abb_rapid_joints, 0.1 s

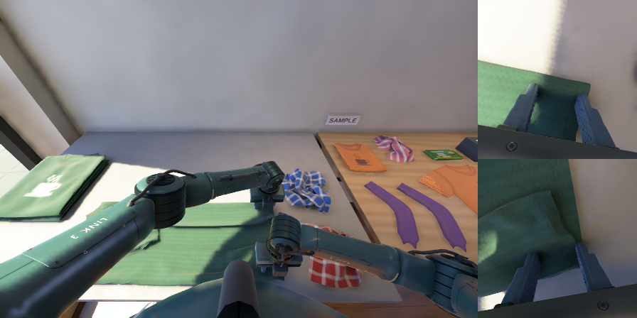R joints 34 34 -73 116 -138 93 74, 302 -99 818, 1 0 -100, 0 -100 0, 45. L joints 66 -12 -96 45 65 -68 -116, 513 -94 818, 17 -1 -99, 1 -100 1, 46. Torso joints 468. Base. Head 0 41. Camera 113 0 1403, 75 0 -66, 0 -100 0
T_ROB_R: MoveAbsJ [34.4,33.5,-73.4,116.1,-138.0,93.1,74.2], vmax, fine, tool0;
T_ROB_R: g_MoveTo 45.0;
T_ROB_L: MoveAbsJ [65.6,-11.9,-96.2,44.8,64.5,-67.9,-115.7], vmax, fine, tool0;
T_ROB_L: g_MoveTo 46.4;
Set_torso [467.5];
Set_base [0.0,0.0,0.0];
Set_head [0.0,41.4];

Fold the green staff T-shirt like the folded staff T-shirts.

T_ROB_R: MoveAbsJ [34.2,33.5,-73.5,115.6,-138.2,92.7,74.0], vmax, fine, tool0;
T_ROB_L: MoveAbsJ [65.3,-12.2,-96.3,44.0,64.5,-67.6,-116.1], vmax, fine, tool0;
Set_base [0.0,0.1,0.0];
